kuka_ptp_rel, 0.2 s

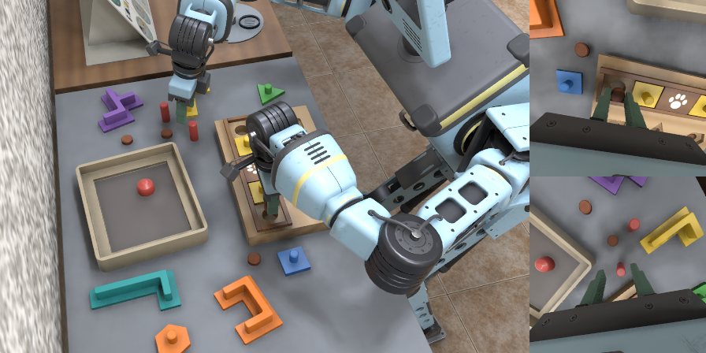R joints 139 31 -91 87 -88 98 -91, 594 -177 92, 12 -11 -99, -54 -84 2, 44. L joints 133 31 -85 104 99 -97 69, 496 112 69, 0 -1 -100, -9 -100 1, 24. Torso joints 273. Base. Camera 757 838 1022, -21 -63 -75, -95 32 0

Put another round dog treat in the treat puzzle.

R: PTP_REL {A1 -1.10, A2 -4.40, A3 -1.60, A4 -12.41, A5 -2.93, A6 -1.27, A7 -2.93}
L: PTP_REL {A1 0.19, A2 0.03, A3 -0.81, A4 0.07, A5 0.08, A6 0.70, A7 -0.05}
L: GRIP(21.4)
SET_torso({t1 1.8})
